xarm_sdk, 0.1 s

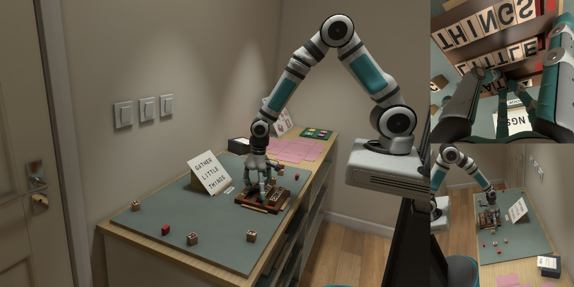R 490 114 52, 1 -2 -100, 95 30 1, 22, tips 0 -19 147, 109 -35 133, 10 13 146, -12 18 147, -109 -36 133. Base. Camera 133 1141 566, 45 -84 -30, -88 -48 3
arm.set_servo_cartesian([489.9, 114.0, 52.2, 179.5, 1.1, 107.4])
arm.set_gripper_position(117)
arm.move_thumb(0.0, -19.0, 147.0)
arm.move_index(109.0, -35.5, 132.8)
arm.move_middle(9.9, 13.2, 145.7)
arm.move_ring(-11.6, 17.7, 147.3)
arm.move_little(-108.9, -35.7, 132.8)
base.move(0.0, 0.0, 0.0)

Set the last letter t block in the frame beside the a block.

arm.set_servo_cartesian([489.2, 111.7, 52.0, 179.6, 1.1, 107.4])
arm.set_gripper_position(36)
arm.move_thumb(0.0, -15.9, 145.6)
arm.move_index(109.4, -35.5, 132.6)
arm.move_middle(9.4, 13.4, 146.3)
arm.move_ring(-10.6, 12.7, 145.3)
arm.move_little(-109.1, -35.8, 132.8)
base.move(0.0, 0.1, 0.0)
